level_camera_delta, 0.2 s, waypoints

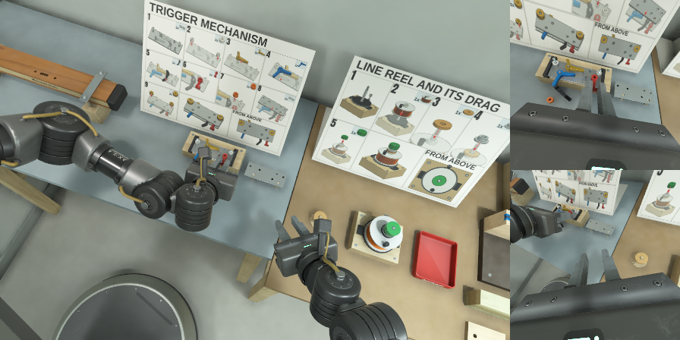R 135 697 187, -22 64 73, 96 0 29, 26. L -11 770 358, 24 62 75, 95 0 -30, 11. Base. Camera 843, 8 91 41, 100 -9 0

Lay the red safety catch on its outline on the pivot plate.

R499500500500499500500 L501501500500500500490 B500500500
